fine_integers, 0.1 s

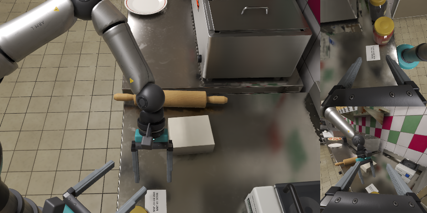R 381 22 259, 52 83 -22, 85 -53 2, 80. L 421 112 81, 8 -49 -87, -99 -16 -1, 74. Camera 493 -213 829, -9 60 -80, 99 14 -1
38106,2202,25892,-18051,-10175,-14603,8000,42078,11177,8122,20925,-17920,5619,7400

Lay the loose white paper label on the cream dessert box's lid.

38106,2206,25492,-18052,-10177,-14601,8000,42074,11192,8180,20927,-17915,5624,7400
